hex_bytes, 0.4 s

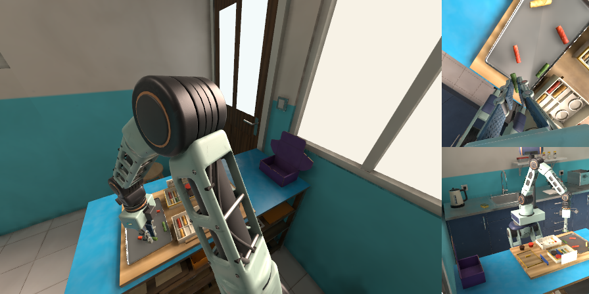R -272 584 311, 0 100 -1, 12 1 99, 12. Base. Camera 687, 0 51 86, 100 0 0

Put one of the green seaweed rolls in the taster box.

63C91B7F47F2814B61E9D800800800
